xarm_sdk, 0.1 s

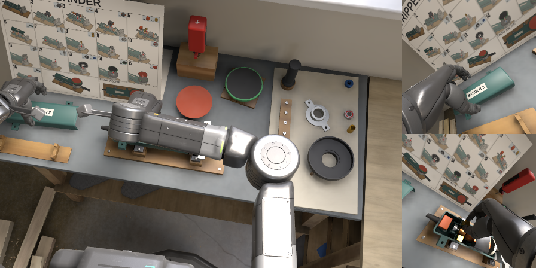R 483 127 92, -9 3 -100, 99 -4 -9, 1, tips 15 36 125, 16 60 125, 7 45 62, -10 43 56, -22 41 51. L 491 411 62, -1 0 -100, -100 -4 1, 76, tips 15 -1 125, 24 -92 126, 7 -92 126, -10 -40 66, -21 -39 59. Base. Camera 72 -94 1143, 36 5 -93, 16 -99 0
right.set_servo_cartesian([483.2, 126.5, 92.4, -174.6, -1.8, 87.6])
right.set_gripper_position(10)
right.move_thumb(15.0, 36.2, 124.6)
right.move_index(15.5, 60.1, 125.3)
right.move_middle(6.9, 44.6, 62.5)
right.move_ring(-9.9, 43.0, 55.7)
right.move_little(-21.7, 41.3, 51.2)
left.set_servo_cartesian([491.0, 410.7, 62.4, 179.7, 0.1, -87.7])
left.set_gripper_position(675)
left.move_thumb(15.0, -0.9, 124.5)
left.move_index(24.1, -91.9, 126.0)
left.move_middle(6.7, -92.4, 125.6)
left.move_ring(-9.6, -40.3, 65.6)
left.move_little(-21.5, -38.9, 59.2)
base.move(0.0, 0.0, 0.0)

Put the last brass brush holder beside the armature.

right.set_servo_cartesian([482.7, 126.5, 91.5, -174.7, -1.7, 87.6])
right.set_gripper_position(0)
right.move_thumb(15.5, 39.2, 123.6)
right.move_index(16.0, 57.1, 124.8)
right.move_middle(6.9, 44.9, 63.3)
right.move_ring(-10.1, 42.8, 55.6)
right.move_little(-21.4, 41.3, 51.3)
left.set_servo_cartesian([491.1, 410.2, 62.7, 179.7, 0.1, -87.7])
left.set_gripper_position(676)
left.move_thumb(15.1, -1.0, 124.6)
left.move_index(24.0, -92.1, 125.9)
left.move_middle(6.7, -92.5, 125.6)
left.move_ring(-9.7, -40.3, 65.0)
left.move_little(-21.3, -38.9, 59.3)
